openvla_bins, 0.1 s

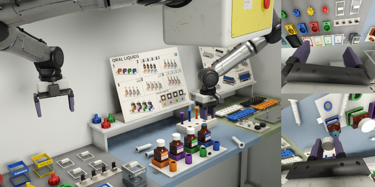R 295 98 1390, 5 96 28, -87 18 -46, 32. L -282 53 1042, 5 96 28, 93 -15 35, 94. Base. Camera 1486, -5 -96 -28

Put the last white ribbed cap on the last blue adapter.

125 132 126 126 106 121 0 128 128 128 128 128 128 255 128 128 128
